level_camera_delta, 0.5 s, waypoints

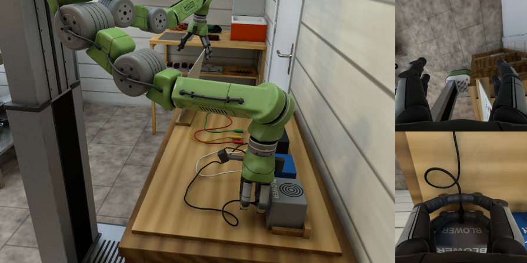R 138 496 626, -6 100 0, 10 0 100, 0, tips 18 -5 130, 18 4 130, -18 10 130, -18 -10 130. L -3 367 1618, -12 98 15, 91 17 -37, 126, tips 18 74 147, 18 -74 147, -18 -74 147, -18 74 147. Base. Camera 535, 1 44 90, 100 -3 0

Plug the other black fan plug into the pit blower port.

R500500499500500500518t500487501i500514501m500508501r500492501 L500500500 B500500499
